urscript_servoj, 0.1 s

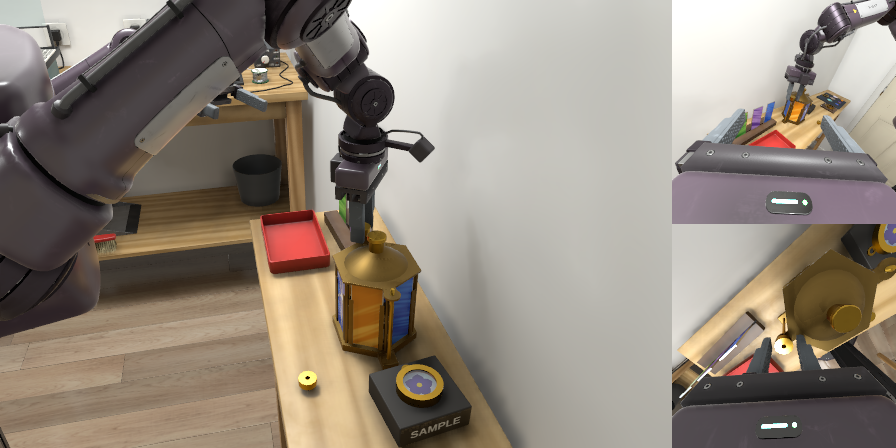R joints 127 4 -131 90 -53 37 -139, 510 -23 1002, 0 0 -100, -73 -69 0, 35. L joints -23 56 42 112 -67 45 -125, 428 298 1106, 41 -90 -14, -89 -43 17, 110. Torso joints 725. Base. Camera 148 -655 1449, 38 76 -52, 89 -45 -1
servoj([2.2231, 0.0762, -2.2850, 1.5668, -0.9196, 0.6441, -2.4294]) # right
rq_move(174) # right
servoj([-0.3938, 0.9733, 0.7371, 1.9523, -1.1665, 0.7919, -2.1889]) # left
rq_move(0) # left
set_torso([0.725])
set_base([0.000, 0.000, 0.0000])

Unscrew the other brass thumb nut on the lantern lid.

servoj([2.1667, 0.1058, -2.2078, 1.5389, -1.0285, 0.6044, -2.0504]) # right
servoj([-0.3931, 0.9740, 0.7353, 1.9517, -1.1656, 0.7917, -2.1889]) # left
set_base([0.000, 0.000, 0.0001])
